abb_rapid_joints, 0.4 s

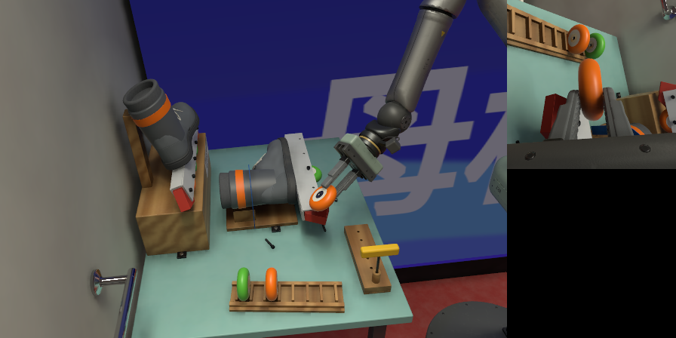R joints 58 41 46 133 132 30 105, 555 -10 178, 75 45 -48, 59 -13 80, 24. Torso joints 583. Base. Camera 750 792 833, -2 -81 -58, -99 8 -7
MoveAbsJ [58.0,41.2,46.1,132.9,131.6,29.6,105.4], vmax, fine, tool0;
g_MoveTo 23.5;
Set_torso [582.6];
Set_base [0.0,0.0,0.0];

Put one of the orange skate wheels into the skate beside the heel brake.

MoveAbsJ [59.2,53.3,31.6,140.1,131.0,68.1,72.5], vmax, fine, tool0;
g_MoveTo 13.3;
Set_base [0.1,0.0,0.0];
